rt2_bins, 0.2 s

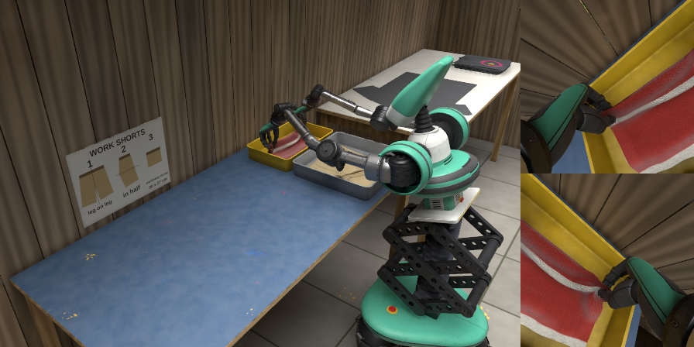R 772 -128 67, -14 0 -99, 99 8 -14, 3, tips 19 37 124, 20 57 125, 8 53 127, -12 49 122, -27 49 109. L 771 107 70, -14 1 -99, -99 5 14, 2, tips 17 -38 124, 21 -55 126, 4 -55 125, -13 -48 122, -27 -50 109. Base. Camera -429 1649 1035, 55 -67 -50, -78 -63 -3

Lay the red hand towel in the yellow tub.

0 132 128 124 128 128 128 255 128 128 128 128 128 128 128 128 128 128 128 128 128 128 128 132 128 123 128 128 128 255 128 128 128 128 128 128 128 128 128 128 128 128 128 128 128 128 128 128
